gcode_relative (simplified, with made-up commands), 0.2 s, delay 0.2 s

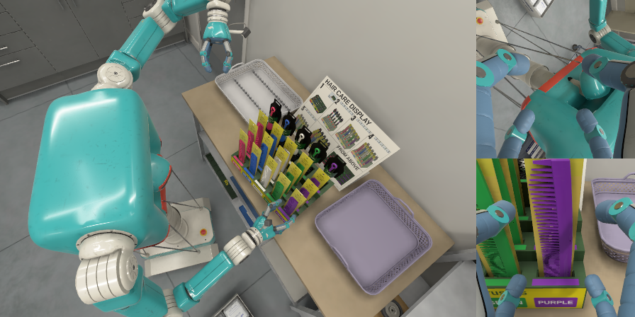R 513 -188 148, 90 42 -15, 20 -68 -70, 84, tips 0 -49 123, 49 0 123, 0 48 123, -48 0 123. L 366 234 459, -17 -69 -71, 56 -66 50, 60, tips 0 37 123, 36 0 123, 0 -37 123, -36 0 123. Base. Camera 276 -353 981, 14 44 -89, 97 -23 4

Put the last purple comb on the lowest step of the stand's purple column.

T1 G91 G1 X-25.2 Y-11.4 Z20.6 A0.0 B0.0 C0.0 S84.8
T2 G91 G1 X0.0 Y0.0 Z0.0 A0.0 B0.0 C0.0 S59.6
